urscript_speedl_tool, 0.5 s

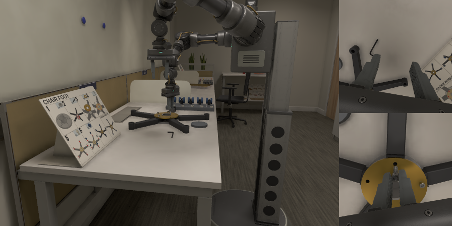R 7 324 1490, 0 100 0, -77 0 -64, 12. L -44 97 1128, 0 100 0, -97 0 -23, 50. Base. Camera 429, 0 24 97, 100 0 0

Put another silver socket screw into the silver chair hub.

speedl(in_tool([0.000, 0.000, 0.041, 0.01, -0.01, -0.27]), a=5) # right
rq_move(255) # right
speedl(in_tool([0.000, 0.000, 0.000, 0.00, 0.00, 0.00]), a=5) # left
rq_move(139) # left
set_base([0.000, 0.000, 0.000])
